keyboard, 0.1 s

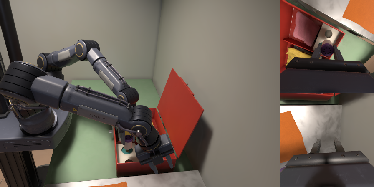R 117 551 457, 41 91 7, 89 -42 15, 44. L -7 655 682, 5 100 -7, -86 1 -50, 39. Base. Camera 815, 4 51 86, 100 -7 0

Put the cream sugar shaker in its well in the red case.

L> d2 f5 s6 x3
